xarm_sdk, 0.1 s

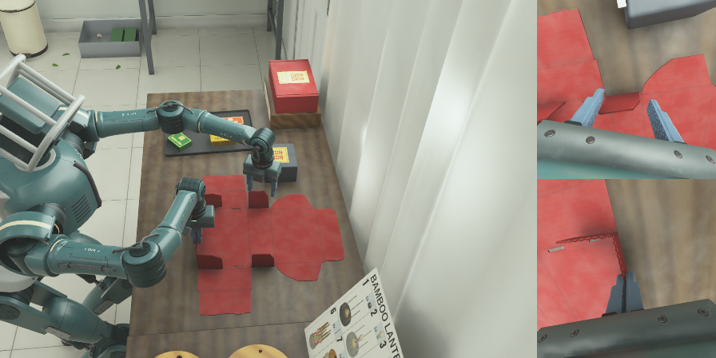R 430 -46 63, 1 -1 -100, -100 0 -1, 3. L 632 141 71, 1 1 -100, 93 -38 0, 67. Base. Camera 536 -1081 1341, 7 71 -71, 100 -6 3
right.set_servo_cartesian([430.4, -46.2, 63.4, -179.2, -0.3, -89.7])
right.set_gripper_position(20)
left.set_servo_cartesian([631.7, 141.4, 71.4, 179.8, -0.5, 68.0])
left.set_gripper_position(517)
base.move(0.0, 0.0, 0.0)

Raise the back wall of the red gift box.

right.set_servo_cartesian([430.3, -46.2, 55.4, -179.8, -0.3, -89.7])
right.set_gripper_position(0)
left.set_servo_cartesian([630.7, 141.4, 44.4, 179.7, -0.6, 68.0])
base.move(-0.1, 0.0, 0.0)
